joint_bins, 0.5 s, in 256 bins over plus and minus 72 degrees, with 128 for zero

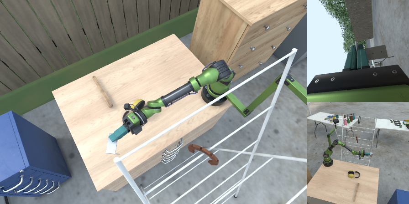R joints -20 34 -28 85 -15 -35 -43, 691 34 352, 99 14 -1, -1 3 -100, 6. Camera 674 303 1106, -25 -38 -89, -84 54 0

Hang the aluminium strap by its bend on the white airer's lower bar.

137 118 153 135 145 88 167 1
